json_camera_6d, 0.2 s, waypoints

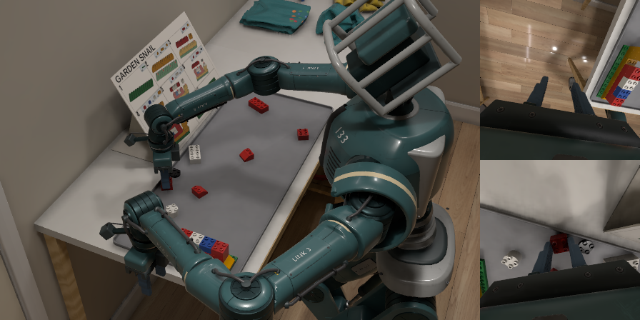R -205 54 1713, 1 76 65, -9 -65 76, 30. L -183 254 1312, 0 76 65, 42 -59 69, 46. Base. Camera 1188, -1 -76 -65
{"right": {"position": [-0.205, 0.054, 1.713], "rotation": [-0.995, 0.072, -0.063, -0.094, -0.647, 0.756], "gripper": 0.030}, "left": {"position": [-0.183, 0.254, 1.312], "rotation": [-0.905, -0.275, 0.323, 0.424, -0.589, 0.688], "gripper": 0.046}, "base": [0.000, 0.000, 0.000]}

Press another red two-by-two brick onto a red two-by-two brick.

{"right": {"position": [-0.203, 0.038, 1.692], "rotation": [-0.996, 0.066, -0.056, -0.085, -0.648, 0.757], "gripper": 0.019}, "left": {"position": [-0.183, 0.254, 1.312], "rotation": [-0.905, -0.275, 0.323, 0.424, -0.589, 0.688], "gripper": 0.046}, "base": [0.000, 0.000, 0.000]}
